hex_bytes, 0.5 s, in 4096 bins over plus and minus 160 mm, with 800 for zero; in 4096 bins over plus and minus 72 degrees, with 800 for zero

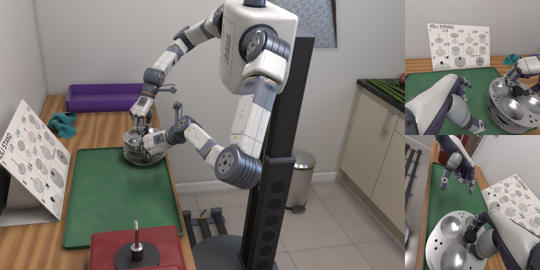R -197 722 1348, 0 100 0, -43 0 -90, 26, tips 14 25 124, 24 67 126, 6 66 125, -10 42 56, -22 42 51. L -151 715 1202, -19 77 61, 95 0 30, 61, tips 15 5 124, 15 -98 125, 6 -44 74, -10 -41 66, -22 -39 60. Base. Camera 862, 3 48 88, 100 -6 0

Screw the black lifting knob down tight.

7F97F97E97F57FED4FE027EF78582680584D80F8038438168028148008008008008008008008008008005D6800800800800800800800800800800800800800800800800800800
